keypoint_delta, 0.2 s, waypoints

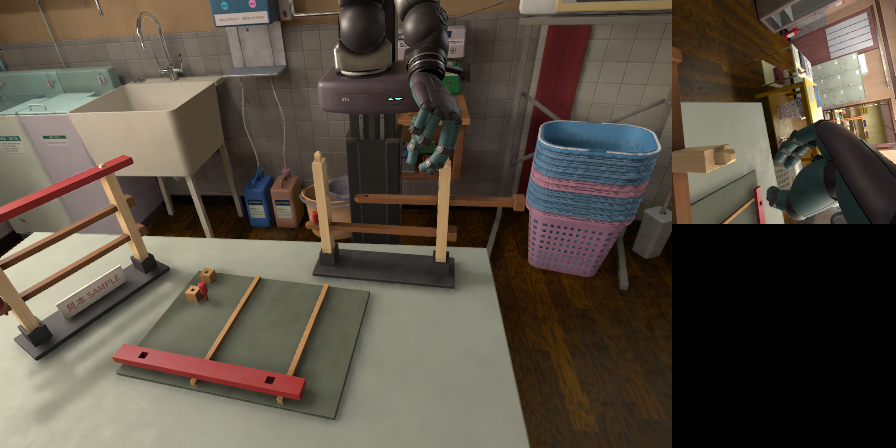R 117 299 622, -42 86 -28, 43 -8 -90, 29, tips 15 25 125, 23 69 126, 6 68 125, -10 40 66, -21 39 60. Base. Camera 590, -4 55 83, 100 8 0

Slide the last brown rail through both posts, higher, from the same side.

R492528510510507545484508527t500500500i499500500m500500500r500500500l500500500 B500500500
